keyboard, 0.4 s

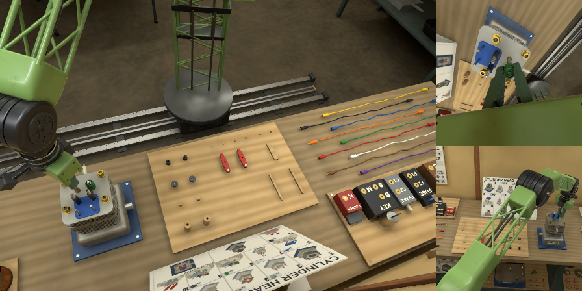R -293 626 269, 0 100 0, -88 0 47, 18. Base. Camera 864, 8 85 53, 100 -9 0

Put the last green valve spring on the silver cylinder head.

> f11 x18
